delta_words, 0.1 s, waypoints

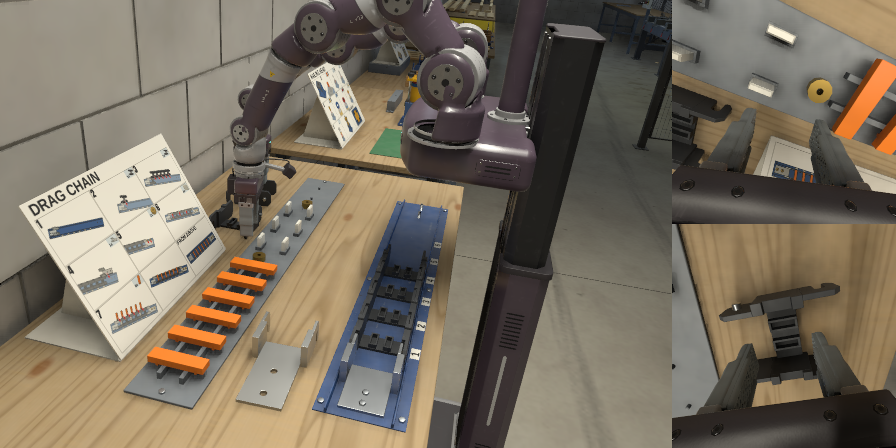R -193 590 1475, 0 100 1, -100 0 10, 56. L -158 575 1151, 0 100 0, -4 0 -100, 56. Base. Camera 656, 3 44 90, 100 -7 0

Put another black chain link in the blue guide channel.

R down 51 away 1 tipaway 0 L right 0 B501499500
